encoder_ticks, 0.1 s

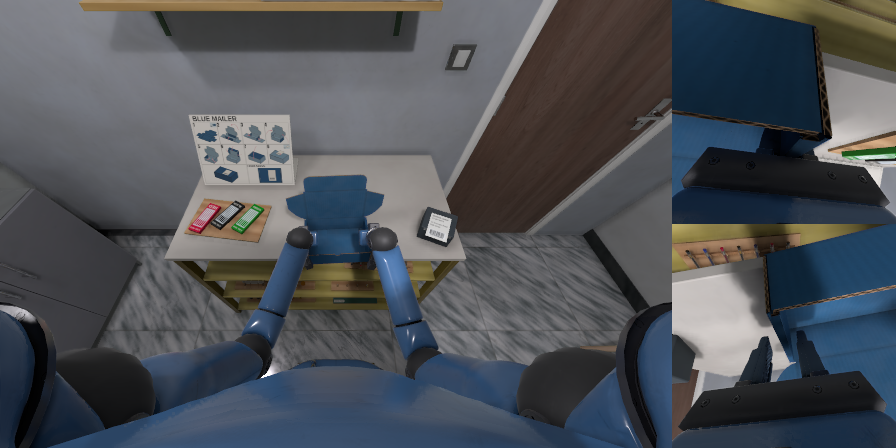R joints -13 4 99 -6 -67 11, 580 -120 874, 59 4 -80, -5 100 1, 36. L joints -15 8 87 -11 -64 20, 594 114 827, 54 3 -84, -5 100 0, 13. Torso joints 713. Base. Head 0 55. Camera 101 0 1628, 57 0 -82, 0 -100 0
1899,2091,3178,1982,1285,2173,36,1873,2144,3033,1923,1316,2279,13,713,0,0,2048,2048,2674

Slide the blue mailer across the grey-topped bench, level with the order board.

1920,2105,3218,2013,1222,2201,36,1873,2146,3026,1922,1321,2280,8,713,0,0,2048,2049,2674
